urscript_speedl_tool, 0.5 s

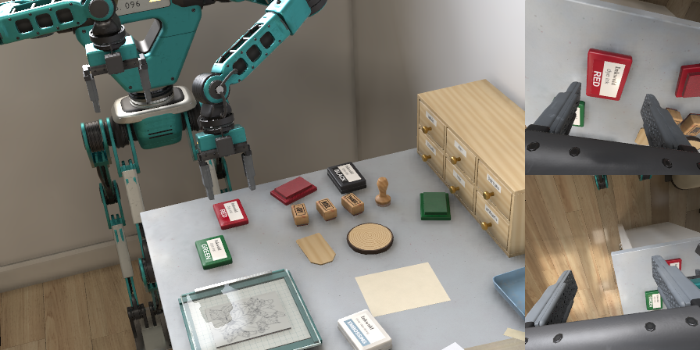R -360 721 1434, 0 100 0, 97 0 26, 94. L -155 897 1340, 9 95 -31, 97 0 26, 76. Camera 957, -5 54 84, 100 10 0

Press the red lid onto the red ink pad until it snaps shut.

speedl(in_tool([0.000, 0.000, 0.000, 0.00, 0.00, 0.00]), a=5) # right
rq_move(0) # right
speedl(in_tool([0.003, -0.015, 0.042, 0.01, -0.03, 0.00]), a=5) # left
rq_move(49) # left
